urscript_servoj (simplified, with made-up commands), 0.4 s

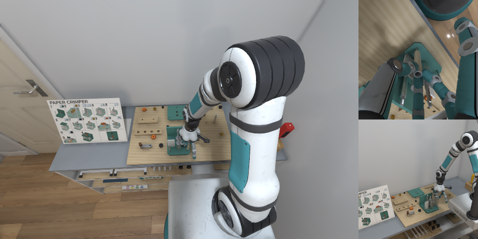R joints -17 21 134 4 26 -73, 409 114 150, -2 2 -100, 6 100 2, 9, tips 0 -13 146, 89 -29 145, 8 10 146, -8 11 146, -89 -29 145. Torso joints 768. Base. Camera 15 184 905, 59 -3 -81, -5 -100 0
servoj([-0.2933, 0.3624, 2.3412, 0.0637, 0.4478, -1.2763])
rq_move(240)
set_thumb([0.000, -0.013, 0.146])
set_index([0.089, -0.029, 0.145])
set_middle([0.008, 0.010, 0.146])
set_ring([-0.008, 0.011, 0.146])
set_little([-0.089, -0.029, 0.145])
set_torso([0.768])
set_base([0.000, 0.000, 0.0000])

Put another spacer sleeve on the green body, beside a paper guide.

servoj([-0.2908, 0.4588, 2.3308, 0.0788, 0.3576, -1.2945])
rq_move(255)
set_thumb([0.000, 0.000, 0.138])
set_middle([0.000, -0.002, 0.138])
set_ring([0.000, 0.001, 0.139])
set_little([-0.089, -0.029, 0.146])
set_base([0.000, 0.000, 0.0002])
